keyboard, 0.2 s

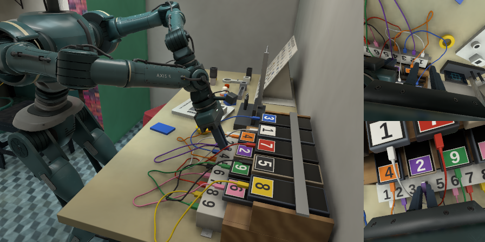R 126 416 679, 42 90 -15, -31 -1 -95, 11. L 70 338 833, 40 90 -14, 31 1 95, 28. Base. Camera 503, 0 45 89, 100 -1 0

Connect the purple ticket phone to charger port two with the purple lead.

R> f2 x11 L> a3 r5 w4
